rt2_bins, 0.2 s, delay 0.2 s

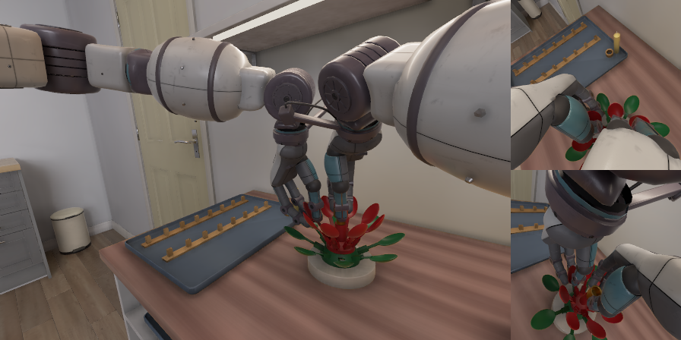R 784 53 134, 1 0 -100, 90 43 1, 17, tips 21 37 153, 34 76 154, 8 75 154. L 775 110 106, 9 -47 -88, -15 -88 45, 1, tips 23 -50 151, 34 -75 155, 7 -70 154. Base. Camera 348 -146 323, 70 68 -23, 68 -73 -7

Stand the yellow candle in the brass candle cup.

0 128 128 128 128 128 128 249 128 128 128 128 128 128 129 129 128 126 136 141 128 128 128 175 128 130 129 129 126 129 128 125 129 128 128 128
